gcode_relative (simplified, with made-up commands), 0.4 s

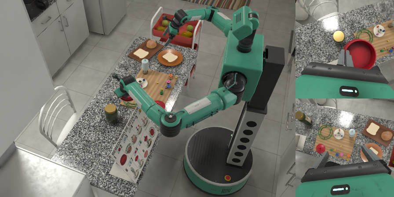R 559 -260 390, 45 14 -88, 31 -95 1, 110. L 713 260 314, 35 -26 -90, -59 -81 0, 3. Base. Camera 212 1365 1647, 19 -63 -75, -96 -27 -1

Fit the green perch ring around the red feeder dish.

T1 G91 G1 X8.4 Y36.4 Z-23.5 A0.1 B0.1 C-2.3 S57.3
T2 G91 G1 X-0.3 Y-0.3 Z0.3 A0.0 B0.0 C0.0 S0.0
